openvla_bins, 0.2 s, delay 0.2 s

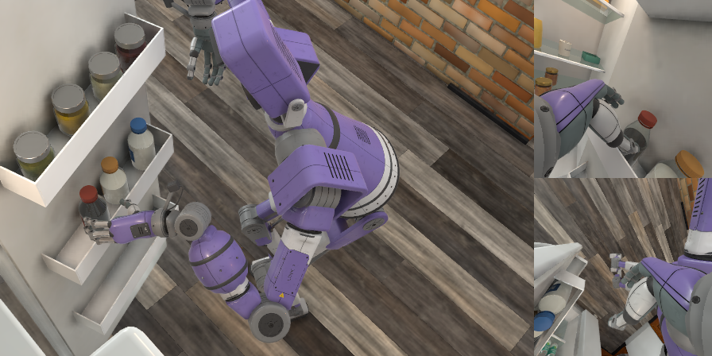R -172 -256 1571, -21 97 10, 39 -1 92, 71, tips 15 4 125, 21 90 125, 4 90 125, -12 91 122. L -372 80 1430, -68 -25 69, 71 -45 54, 82, tips 15 2 124, 21 -95 125, 4 -95 125, -12 -96 122. Camera 2307, 8 -53 -85

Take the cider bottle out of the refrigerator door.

128 128 128 128 128 128 191 128 128 128 128 128 128 128 128 128 128 128 128 114 126 145 128 128 128 217 128 128 128 128 128 128 128 128 128 128 128 128
